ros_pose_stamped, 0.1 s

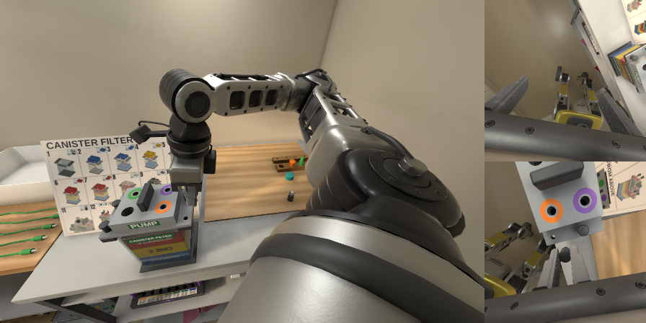R 314 -194 232, 11 10 -99, 68 -73 0, 17. L 362 179 417, 0 0 -100, 0 -100 0, 110. Base. Head -54 38. Camera 91 -70 506, 46 -64 -61, -81 -59 0
right_pose: {position: {x: 0.3140, y: -0.1936, z: 0.2319}, orientation: {x: -0.928, y: -0.364, z: -0.072, w: 0.027}}
right_gripper: {position: 0.0166}
left_pose: {position: {x: 0.3621, y: 0.1787, z: 0.4173}, orientation: {x: 1.000, y: 0.000, z: 0.000, w: 0.001}}
left_gripper: {position: 0.1100}
base: {forward: 0.0000, left: 0.0000, turn_left: 0.000}
head: {pan: -0.943, tilt: 0.662}

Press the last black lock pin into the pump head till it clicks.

right_pose: {position: {x: 0.3161, y: -0.1685, z: 0.2280}, orientation: {x: -0.921, y: -0.383, z: -0.071, w: 0.029}}
right_gripper: {position: 0.0086}
left_pose: {position: {x: 0.3620, y: 0.1785, z: 0.4174}, orientation: {x: 1.000, y: 0.000, z: 0.000, w: 0.001}}
head: {pan: -0.942, tilt: 0.662}
